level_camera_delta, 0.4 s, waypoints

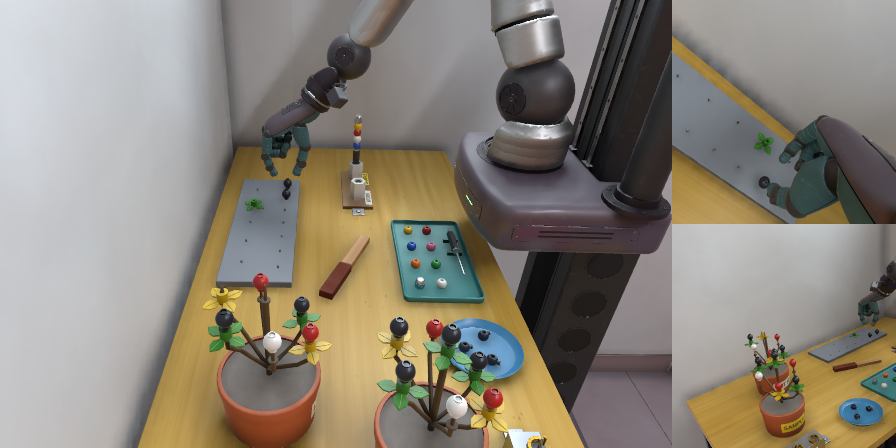R -81 442 865, 0 100 -1, -100 0 -9, 15, tips 15 26 124, 15 68 125, 7 44 74, -10 40 66, -21 39 60. Camera 522, 2 54 84, 100 -3 0

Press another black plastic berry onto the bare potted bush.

R501516507501500500501t500499500i500500500m500500500r500500499l500500500
